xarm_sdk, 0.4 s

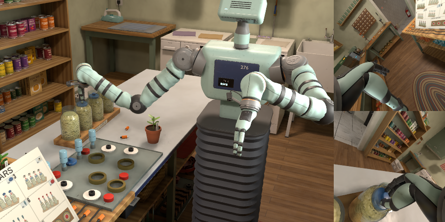R 88 -759 179, -1 -3 -100, -81 -58 3, 17, tips 13 25 105, 18 56 105, 3 53 104. L 555 109 322, 0 0 -100, -100 0 0, 81, tips 13 10 103, 18 -89 104, 3 -90 105. Base. Camera 1678 261 901, -87 -31 -39, -34 94 2
right.set_servo_cartesian([87.6, -759.3, 178.9, 178.5, -1.1, -54.3])
right.set_gripper_position(182)
right.move_thumb(12.8, 24.7, 104.7)
right.move_index(18.2, 55.7, 105.5)
right.move_middle(3.2, 53.4, 104.2)
left.set_servo_cartesian([555.0, 109.1, 322.1, 179.9, 0.1, -90.0])
left.set_gripper_position(850)
left.move_thumb(12.7, 10.3, 103.3)
left.move_index(17.8, -89.0, 104.3)
left.move_middle(3.5, -89.5, 105.3)
base.move(0.0, 0.0, 0.0)

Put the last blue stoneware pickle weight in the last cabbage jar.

right.set_servo_cartesian([130.1, -743.7, 218.2, 178.6, -1.1, -49.2])
right.set_gripper_position(245)
right.move_thumb(12.7, 22.0, 104.6)
right.move_index(18.2, 57.9, 105.5)
right.move_middle(3.2, 56.6, 104.8)
left.set_servo_cartesian([554.6, 108.8, 322.4, 179.9, 0.1, -90.0])
base.move(0.1, 0.0, 0.0)
